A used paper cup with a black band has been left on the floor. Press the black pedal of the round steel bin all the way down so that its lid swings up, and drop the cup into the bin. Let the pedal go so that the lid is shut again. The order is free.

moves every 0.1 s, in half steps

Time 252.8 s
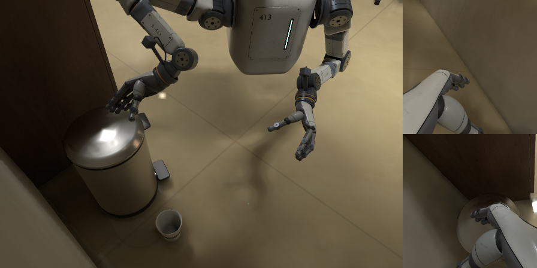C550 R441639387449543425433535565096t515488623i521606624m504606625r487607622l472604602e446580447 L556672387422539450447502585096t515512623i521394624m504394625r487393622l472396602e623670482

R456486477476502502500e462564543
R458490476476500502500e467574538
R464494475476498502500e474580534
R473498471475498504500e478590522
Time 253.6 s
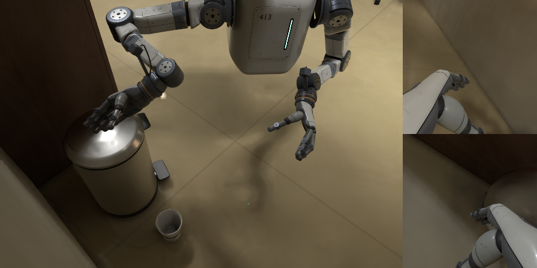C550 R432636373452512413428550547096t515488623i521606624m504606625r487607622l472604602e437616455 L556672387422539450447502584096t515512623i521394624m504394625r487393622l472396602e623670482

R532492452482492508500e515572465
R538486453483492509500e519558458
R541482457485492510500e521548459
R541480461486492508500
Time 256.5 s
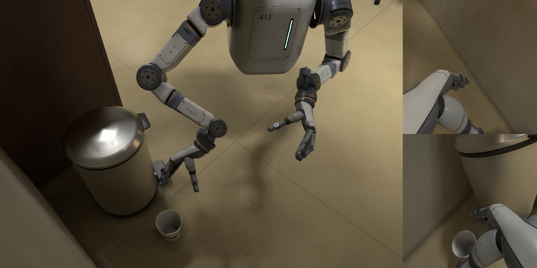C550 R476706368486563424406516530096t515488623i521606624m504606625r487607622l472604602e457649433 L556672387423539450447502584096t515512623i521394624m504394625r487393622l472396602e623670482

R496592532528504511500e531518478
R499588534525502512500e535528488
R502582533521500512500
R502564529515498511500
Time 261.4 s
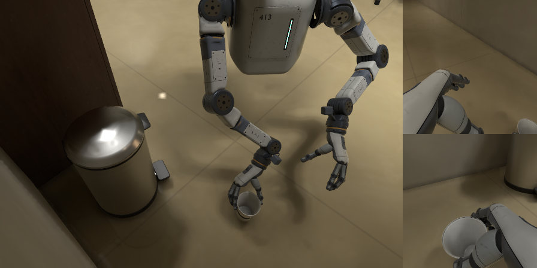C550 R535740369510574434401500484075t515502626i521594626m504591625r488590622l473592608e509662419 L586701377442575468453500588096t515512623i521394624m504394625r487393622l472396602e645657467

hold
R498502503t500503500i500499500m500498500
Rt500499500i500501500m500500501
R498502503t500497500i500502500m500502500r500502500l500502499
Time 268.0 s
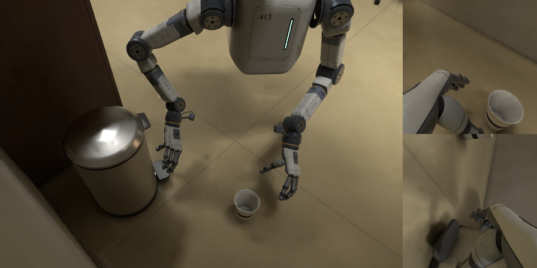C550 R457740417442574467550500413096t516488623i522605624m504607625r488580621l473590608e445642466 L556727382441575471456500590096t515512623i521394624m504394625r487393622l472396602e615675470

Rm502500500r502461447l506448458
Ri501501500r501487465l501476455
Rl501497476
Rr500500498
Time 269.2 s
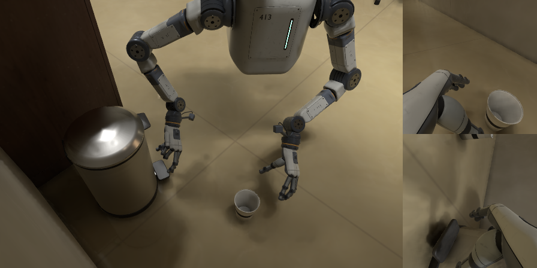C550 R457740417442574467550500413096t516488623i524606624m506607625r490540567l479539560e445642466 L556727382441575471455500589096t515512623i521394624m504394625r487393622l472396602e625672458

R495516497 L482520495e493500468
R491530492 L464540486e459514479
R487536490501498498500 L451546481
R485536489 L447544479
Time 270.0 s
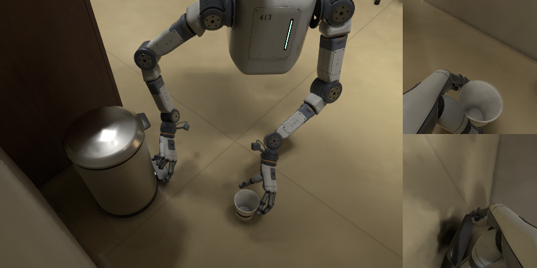C550 R451753413443575467550500414096t516488623i524606624m506607625r490540567l479539560e450651465 L537741374440574471456500590096t515512623i521394624m504394625r487393622l472396602e604676446

R490512494 L478508490
R496504500 L493502496
R499502502
Ri500498501
Rt499504501i500495502m500495500
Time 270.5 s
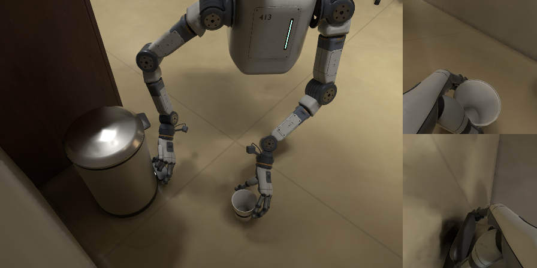C550 R449754413443575466551500414096t516488623i524608624m506607625r490540567l479539560e451653464 L534742373440575471456500590096t515512623i521394624m504394625r487393622l472396602e600675445

R497504501501500503500i500498501
R495506501m500495500
Rm500495500 L500500500
Rm500495500
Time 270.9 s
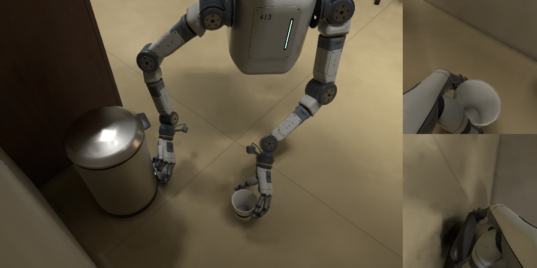C550 R449754413442574466551500414096t515491624i523609623m506600625r490540567l479539560e452653465 L534742373440575471456500590096t515512623i521394624m504394625r487393622l472396602e600675445

Rm500495500
Rt500507502i501495502m500498501r500500499
R497502501501502503500t501520503i500489503m500492500r500500497l500500498 Lt500496501i500504501m500505500r500505500l500503502
Rt501532503i500483505m500486500 L498500499
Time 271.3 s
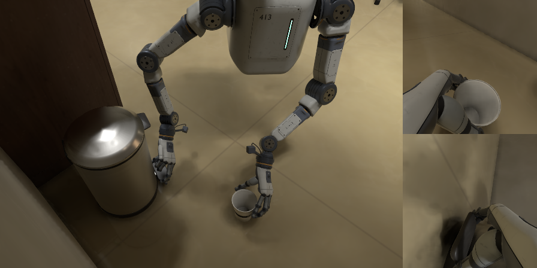C550 R449754413442574467550500413094t515493625i523606624m506598625r490540565l479539559e452653465 L534742373440575471456500590096t515510624i521397625m504397625r488396622l472397603e600675445

R497504501t501536502i500482505m500483499r500500497l501500497 L497500498t500496501i500507501m500505500r500505500l500503502
Rm500483499r500500497 Lt500494500i500506500m500505500r500505500l500504502
Rr500500497l501500498 Lt500494500i500505500m500505500r500505500
Rr500500497l500500498 Lt500495500i500504500m500505500r500505500l500503501
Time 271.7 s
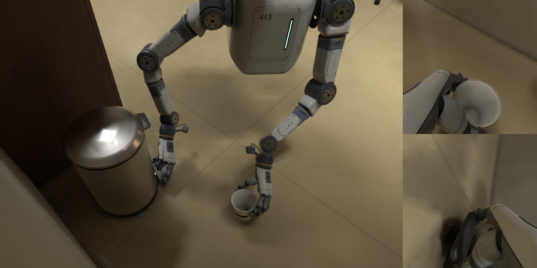C550 R449754413442574466550500413093t514494625i523607624m506597625r490540561l479539556e452653465 L534742373440575470456500590084t515503624i521404625m504403625r488403622l472402606e600675444

Lt500495500i500505500m500505500r500505500
Rr500500497l500500498 Lt500494500i500505500m500505500r500505500
Lt500499500i500499500m500505500r500505500l501510503
Rr500501498l500501498 L500496500m500501500r500505500l501515503
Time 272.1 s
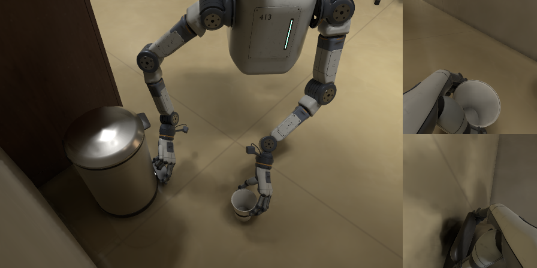C550 R449754413442574467550500413093t514494625i523607624m506597625r491540558l479540553e452653465 L534742373440575471456500590080t515501624i521406625m504407625r488409622l472409608e600675444

R507504504 L495468501t500494501i500504500r500504500l500505502
R520504509 L487434502500502500500t500488501i500507500m500501500
R539504516t502535501r499501499l500501499 L478412502499510502500t500485501i500508501m500503500e538494490
R558506524 L474404501500520504500i500507501m500504500e543486474
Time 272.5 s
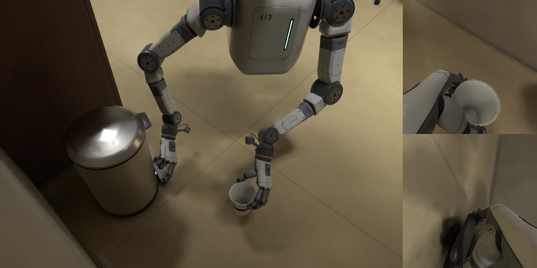C550 R452754414440573467548500413092t512493624i522604625m505595626r490541557l478541552e452654465 L530727373438574473460500592076t515497625i521406625m504407625r488412622l472411609e605675444

R578506528502498497500t505535502m501486499r499501499l500501499 L466400504500526504500t501488500i500508501m500505500r500501500e539480464
R586506531502500497500 L458402506500530504500t501490500e527478456
R583504531t507536502i501487503r500502499 L453406506500532504500i500509501e520474449
R580504529 L449408505499534506500e512468442
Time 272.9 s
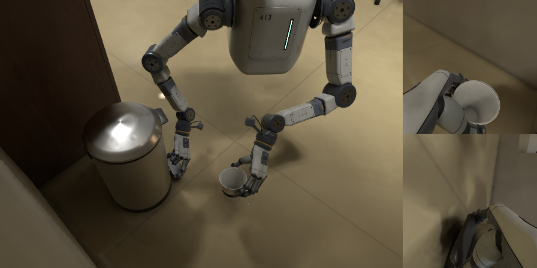C550 R466754419440573467547500412092t511493624i522604625m505595626r490543556l478542551e455657468 L521706375432572488481499598073t515496624i521408626m504408625r488413622l472411609e611670435

R575506529 L447410504499536506500
R570506526t508537502e519520506 L449410505501536507500
R566504526502500497500e520518505 L449408505501536507500t501489500m500504500r500501500l501502501
R562504524 L450406506501536507500
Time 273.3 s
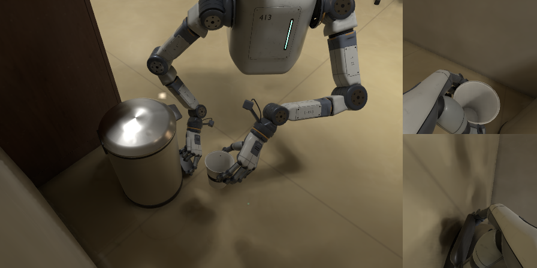C550 R477754423440573468547500411092t511492624i522604625m505594626r490543556l478542551e459660470 L509686377428569507508499600071t515495624i521409626m504409625r488413622l472411609e612661421

R557504521t509537502 L454404508501536507500i499508500r500502500
R549504519 L459404507500534504500
R538504515 L464402507500532504500e489428443
Rt510537502i501487503 L468404507501528505500e487428451
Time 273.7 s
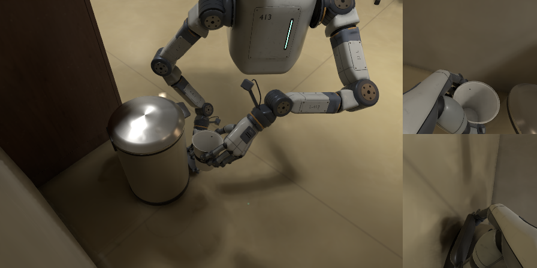C550 R482754425439573468546500411092t511492624i522604625m505594626r490543556l478542551e462662471 L501665379429566525533499594070t515495624i521410626m504410626r488415622l473413610e609647408

L473410507501524505500e485438462
L478422506500518504500e488450472
L486452504499510502500t500489500i500508500m500505499r500501500l500502500e490470485
Rt511538502i500488503m500488499
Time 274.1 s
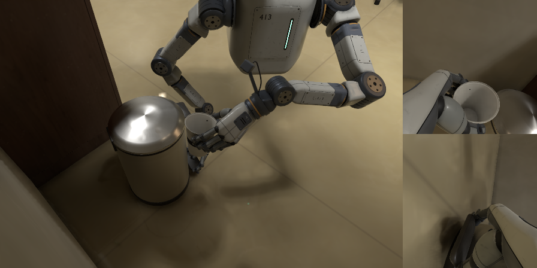C550 R482754425439573468547500412092t512492624i522604625m505594626r490543556l478542551e462662471 L497651380431565533543500590069t515494624i521411626m504411625r488415622l473414610e606636402

hold
L500500500
Rt509530503i501491502m501491499 L500500500
R517502507t503511502i501497501m500496500
Rt500499500i500501500m500501500
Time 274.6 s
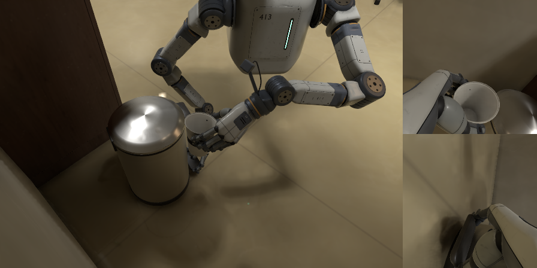C550 R483755425440573468547500412093t511491623i521604625m504594626r490543556l478542551e462662471 L497651380431565533543500590068t515494624i521411625m504412625r488416622l473415610e606636402

R517500507t500498499i500502499m500503500
Rt501497499m501505500
R503500502t503498500i502502500m501511500r500500503l500500502
Rt504499500i503503499m502509499r500500504l500499503
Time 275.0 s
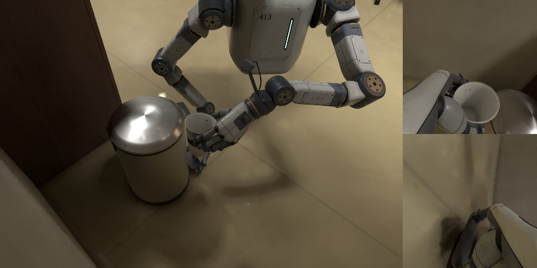C550 R485755426441574468547500412096t513487622i522604625m505604626r490543558l478542552e462663472 L497651380431565533543500590068t515494624i521411625m504412625r488416622l473415610e606636402

Ri503503499r500498506l501497504
Ri501501500r500499503l501498505
Rr500497504l500500503
R498480499501500498500r500498504l500500503
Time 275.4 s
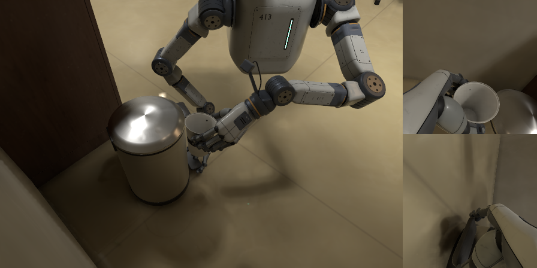C550 R485754426441574468547500412096t515487623i523606624m506607625r490540563l478540557e462663472 L497651380431565533543500590068t515494624i521411625m504412625r488416622l473415610e606636402

R499452502502500497500r500499503
R493452521503500495500
R483470546504500493500r500501501l501500501
R481496554504500493500
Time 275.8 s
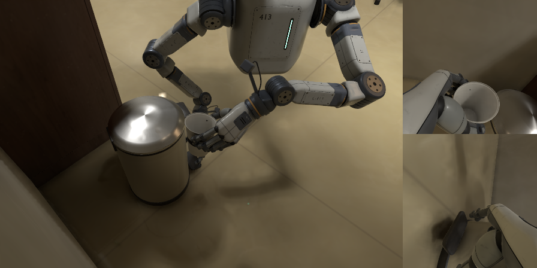C550 R482746432444578470547500412096t515487623i523605624m506607625r490540566l479539559e455655474 L497651380431565533543500590068t515494624i521411625m504412625r488416622l473415610e606636402

R486518545
R492532530
R498538512
R499538502
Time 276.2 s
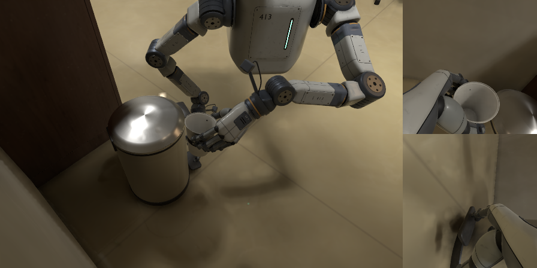C550 R481752437446578469548498412096t515487623i518607623m506607625r490540566l479539560e457657476 L497651380431565533543500590068t515494624i521411625m504412625r488416622l473415610e606636402

R497542501504500500500i503499500
R497544498i506498501
R495542497i508497502
R495534497i510498502
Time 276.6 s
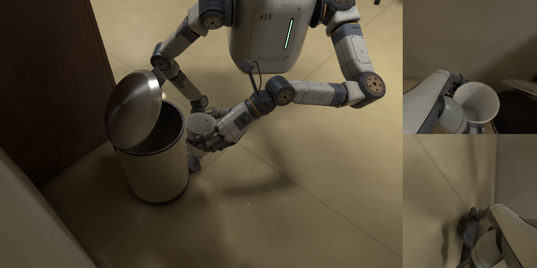C550 R482758437447578467548496413096t515487623i516608623m505607625r490540566l479539560e461660476 L497651380431565533543500590068t515494624i521411625m504412625r488416622l473415610e606636402

Ri510497502
Ri510496502
Ri510496501
Ri509496501
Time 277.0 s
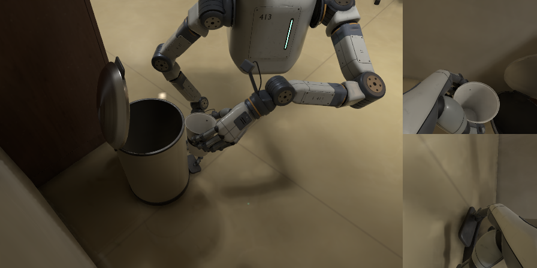C550 R481759437446578468548497412096t515487623i520607623m506607625r490540566l479539560e462661476 L497651380431565533543500590068t515494624i521411625m504412625r488416622l473415610e606636402

hold
Ri510495502
Ri510494502
Ri511494502
Ri511494502
Ri511494502
hold
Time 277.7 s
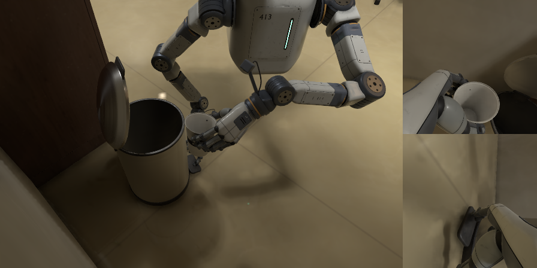C550 R481758437446578468547497412096t515487623i523607624m506607625r490540566l479539560e462661476 L497651380431565533543500590067t515494624i521411625m504412625r488416622l473415610e606636402

Ri511493502
hold
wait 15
Lt500489500m501503501
hold
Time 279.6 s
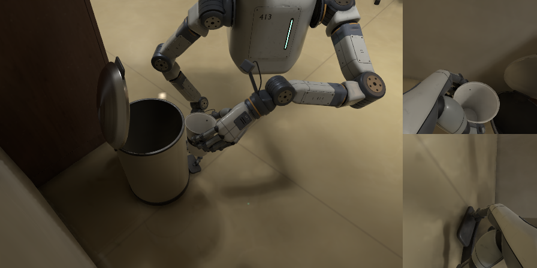C550 R481758436446578468547496412096t515487623i524606624m506607625r490540566l479539560e462661476 L497651380431565533543500590067t515494624i521411625m504411626r488416622l473415610e606636402

hold
hold
hold
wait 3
L466498515500504500500
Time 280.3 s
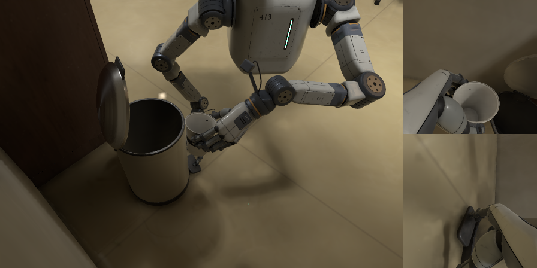C550 R481758436446578468547496412096t515487623i524606624m506607625r490540566l479539560e462661476 L496651380431565533543500590067t515494624i521411625m505411626r488416622l473415610e606636402

L436496532500510500500
L428496549500514500500
L430496562501516498500e440490496
L431498569499518497500e443468491
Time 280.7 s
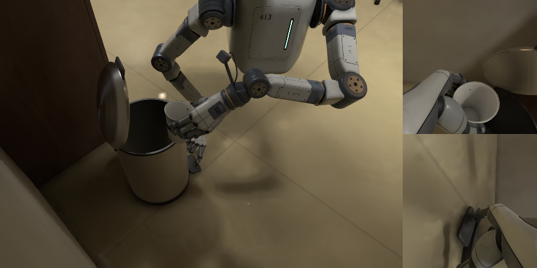C550 R481758436446578468547496412096t515487623i524606624m506607625r490540566l479539560e462661476 L481650393436565540553500585067t515493624i521411625m505411626r488416622l473415610e593635401

L434504568498518499500t502490500m499503499e447450488
L435516566498518499500e446452494
L438528561499516497500e441476506
L447538548499510497500e446512518
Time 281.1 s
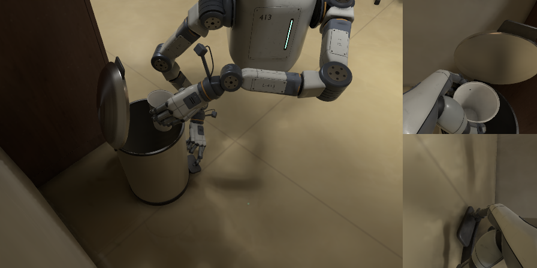C550 R481758436446578468547496412096t515487623i524606624m506607625r490540566l479539560e461661476 L467654407442566547563500577067t516494625i521411625m504412625r488416622l473415610e580627400

L458544538500506500500e455532523
L467544530
L474538522
L486522513500500500500
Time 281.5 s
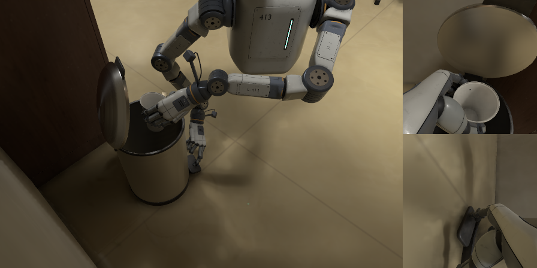C550 R481758436446578468547496412096t515487623i524606624m506607625r490540566l479539560e461661476 L460663413443566549565500576067t516494625i521411625m504412625r488416622l473415610e572633404

L496508502
hold
Lt499490500
hold
hold
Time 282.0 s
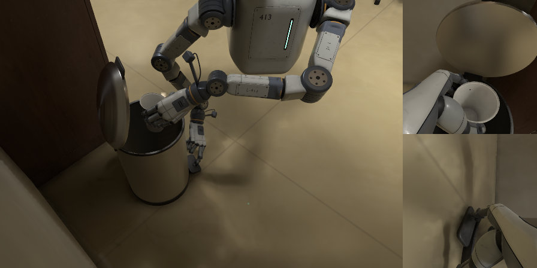C550 R481758436446578468547496412096t515487623i524606624m506607625r490540566l479539560e461661476 L460663413443566549565500576067t515494625i521411625m504412625r488416622l473415610e572633405

L500504500t500492500i500505500
L500506500t500497500i500502500m500501500
L501508498t501501500i500499500m500499500r500499500l500499500
L501506498t501503500i500497500m500497500r500496500
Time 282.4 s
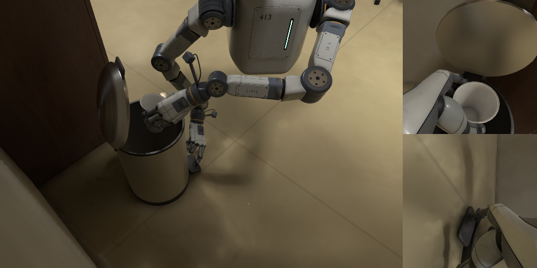C550 R481758436446578468547496412096t515487623i524606624m506607625r490540566l479539560e462661476 L460664413443566549565500576069t515495624i521410625m504411625r488416622l473414610e572634405

L500504500t500505500i500495500m500495500r500494500l501498500
Lt500516499i500487500m500484500r500483500l500488496
Lt500515498m500485500l500487495
Lt500510498r500486500l500490495
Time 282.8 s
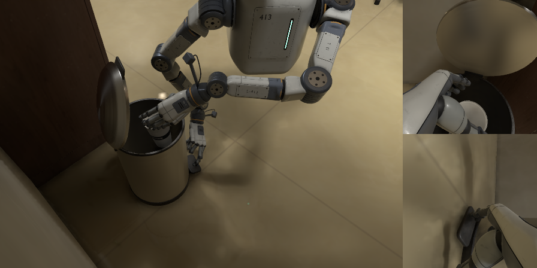C550 R481758436446578468547496412096t515487623i524606624m506607625r490540566l479539560e462661476 L460665413443566548565500576096t515510624i521397625m504396626r488400622l473404606e572634405

Li500497499l499492496
hold
hold
hold
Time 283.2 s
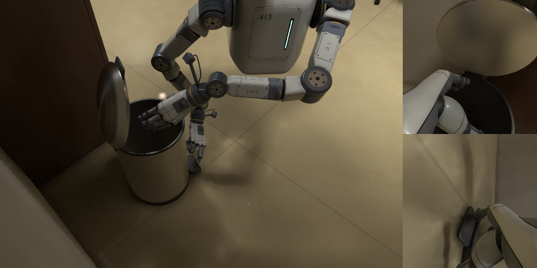C550 R481758436446578468547496412096t515487623i524606624m506607625r490540566l479539560e462661476 L460665413443566549565500576096t515512623i521394624m504394625r488393622l472396602e572634405

hold
hold
hold
Ri509494501
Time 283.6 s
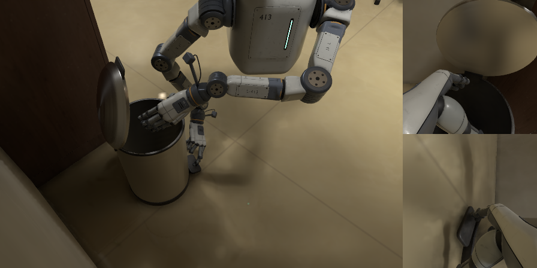C550 R481758436446578468547496412096t515487623i524606624m506607625r490540566l479539560e462661476 L460665413443566549565500576096t515512623i521394624m504394625r488393622l472396602e572634405

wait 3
Ri509493502
Ri509492502
hold
hold
Ri509492503
hold
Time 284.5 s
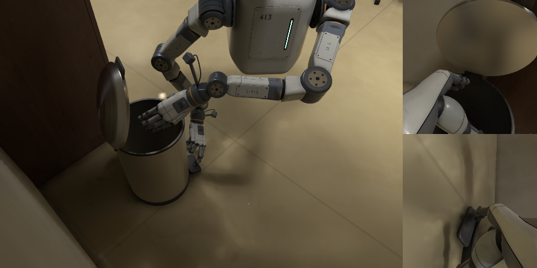C550 R481758436446578468547496412096t515487623i524606624m506607625r490540566l479539560e462661476 L460665413443566549565500576096t515512623i521394624m504394625r488393622l472396602e572634405

hold
hold
hold
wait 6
L527492476500496500500
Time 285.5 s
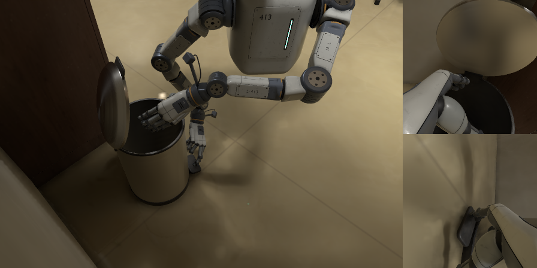C550 R481758436446578468547496412096t515487623i524606624m506607625r490540566l479539560e462661476 L461664412443566548565500576096t515512623i521394624m504394625r488393622l472396602e572634405

L556484451500492500500
L571486437500488500500
R501512507 L575492432500486500500
R501500507 L578496427502484501500e580494486
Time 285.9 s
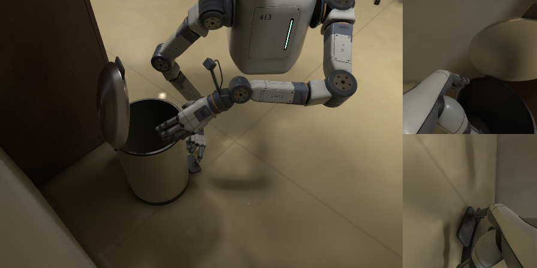C550 R481758436446578468547496412096t515487623i525606624m506607625r490540566l479539560e461661476 L477662398438566542557500582096t515512623i521394624m504393625r488393622l472396602e587634401

R501486505 L574498427502484501500e572492490
R500476504 L573500424502482501500e569494496
R499468502i501497501 L571504428501484503500e562496501
R498466499i498500500 L563508434501488503500e552492502
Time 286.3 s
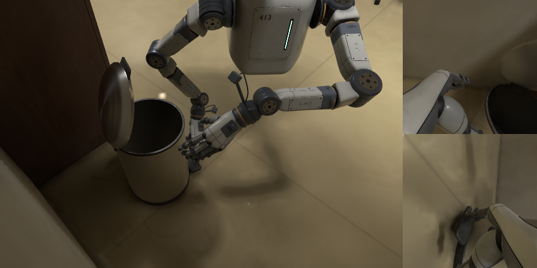C550 R481752437446579471548500412096t515487623i532600626m506607625r490540566l479539560e457658476 L492662382432565535546500589096t515512623i521394624m504393625r488393622l472396602e602633400

R501468494501500503500i497502499 L553508440502490501500
R511478476496504507500i496503499 L530504467
R517486454493508512500i495507498
R513496441493508517500i495508498e524530482 L500500500
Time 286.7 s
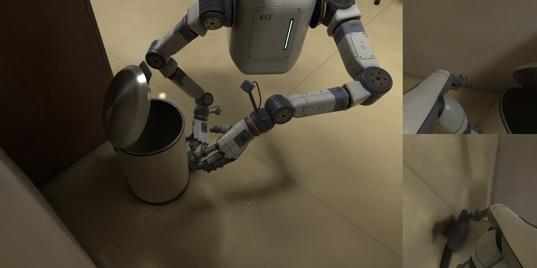C550 R483747431439574471544501410096t515487623i526601626m506607625r490540566l479539560e457657475 L498662375431564533543500590096t515512623i521394624m504393625r488393622l472396602e608631400

R501500438493508517500
R483502453494506510500
R469502469
R462500478
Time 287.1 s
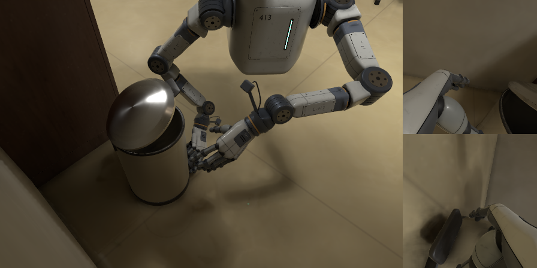C550 R479747422434569471541501409096t515487623i524605624m506607625r490540566l479539559e459661471 L498662375431564533543500590096t515512623i521394624m504393625r488393622l472396602e607631400

R459500483
R438500479
R424502473l499500501
R422502472
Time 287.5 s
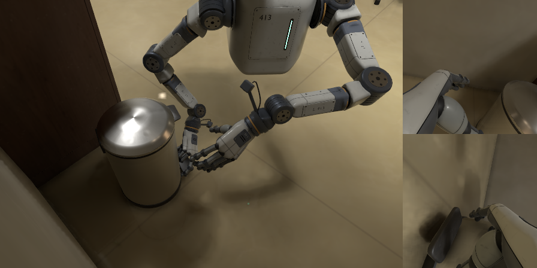C550 R469747417433568470542500409096t515487623i524605624m506607625r490540566l479539560e456657470 L498662375431564533543500590096t515512623i521394624m504393625r488393622l472396602e607631400

R419500472501502498500l499500501
R420500475
R428502477l499500500
R434502478
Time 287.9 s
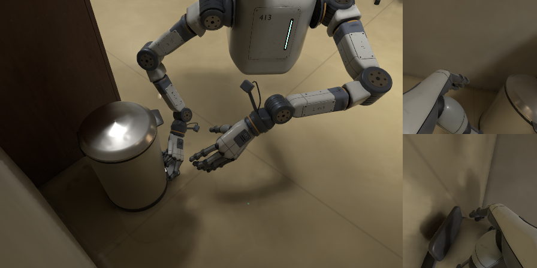C550 R455747413433568470542501409096t515487622i524605624m506607625r490541566l479539560e452653467 L498662376431564533543500590096t515512623i521394624m504393625r488393622l472396602e607631400

R438500479502500497500t500501501
R444500482
R452500484
R467500490t498502500l499499500
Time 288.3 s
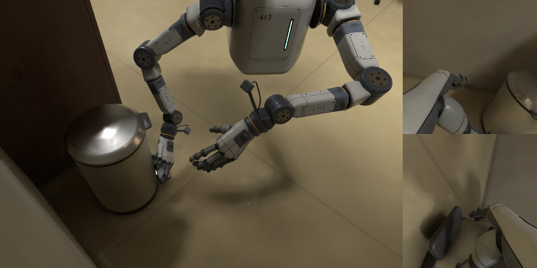C550 R447747409434568470543501410096t516487623i524605624m506607625r490541566l479539560e450651466 L498662376431564533543500590096t515512623i521394624m504393625r488393622l472396602e607631400

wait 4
Rt498502500
Rt497503500
Rt497504500
Rt497506501
hold
Rl501500500
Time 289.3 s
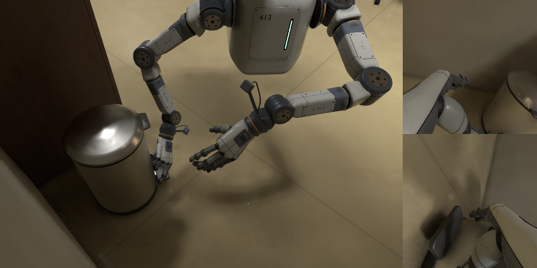C550 R446747409434569470542501409096t516488622i524605624m506607625r490541566l478539560e449650465 L498662375431564533543500590096t515512623i521394624m504393625r488393622l472396602e607631400

hold
R510492503
R538478515l500500499
R563462522e488482505
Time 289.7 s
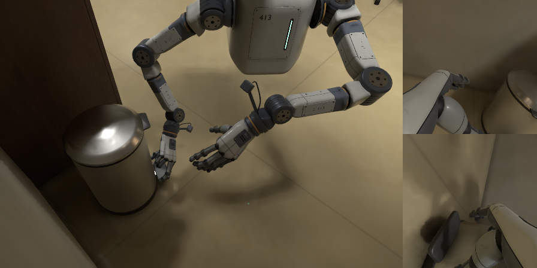C550 R452744411434569470542501409096t513493623i524605624m506607625r490541566l479539560e449649466 L498662375431564533543500590096t515512623i521394624m504393625r488393622l472396602e607631400

R570446526t501497501
R562440524t502496500
R549444519t502496500
R533462512
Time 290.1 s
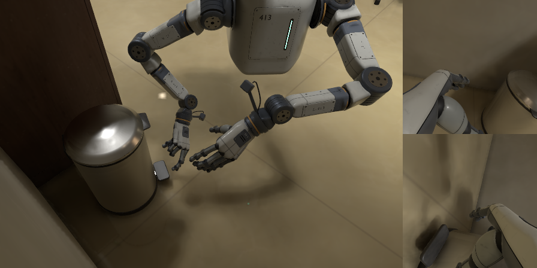C550 R464732416434569470542501409096t515489623i524605624m506607625r490541566l479539559e446644467 L498662376431564533543500590096t515512623i521394624m504393625r488393622l472396602e607631400

hold
hold
R500500500
hold
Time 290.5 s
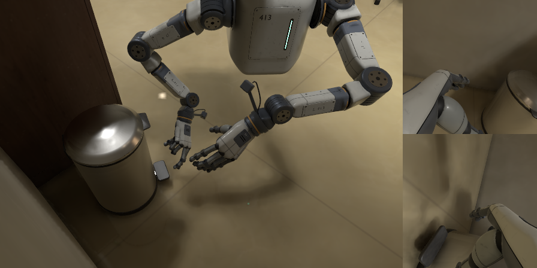C550 R465731416434569470542501409096t515488623i524605624m506607625r490541566l479539559e445644468 L498662375431564533543500590096t515512623i521394624m504393625r488393622l472396602e607631400

hold
hold
hold
hold
